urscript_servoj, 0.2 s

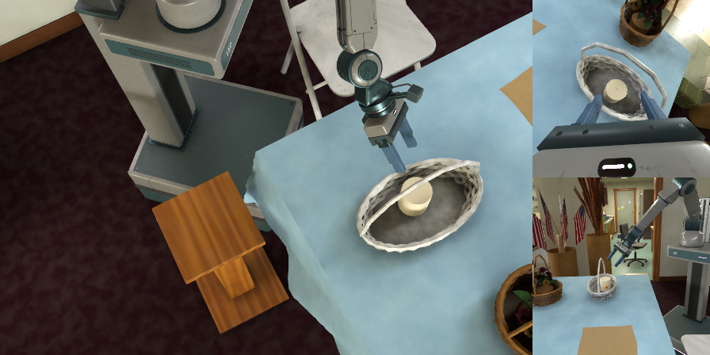R joints -18 51 -48 115 131 24 50, 618 -229 191, 56 -34 -75, -12 -93 33, 70. Torso joints 575. Camera 605 -806 1390, -19 34 -92, 95 30 -9
servoj([-0.3129, 0.8985, -0.8449, 2.0001, 2.2915, 0.4253, 0.8691])
rq_move(93)
set_torso([0.575])

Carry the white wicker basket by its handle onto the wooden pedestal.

servoj([-0.3361, 0.8936, -0.8989, 2.0020, 2.2268, 0.4645, 0.7627])
rq_move(94)
